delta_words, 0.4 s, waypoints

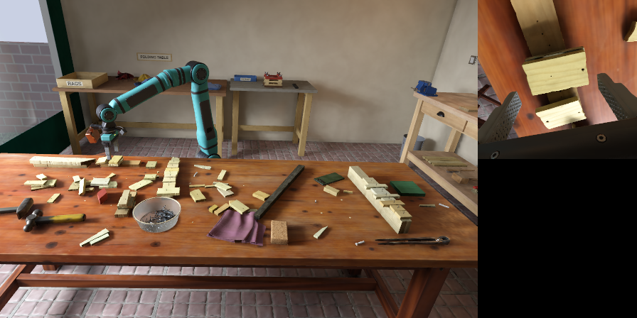R -656 701 1472, 0 100 0, 0 0 -100, 97. Base. Camera 1543, 2 44 90, 100 -4 0

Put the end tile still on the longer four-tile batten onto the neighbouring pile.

R left 86 up 17 away 9 ccw 6 B500500500
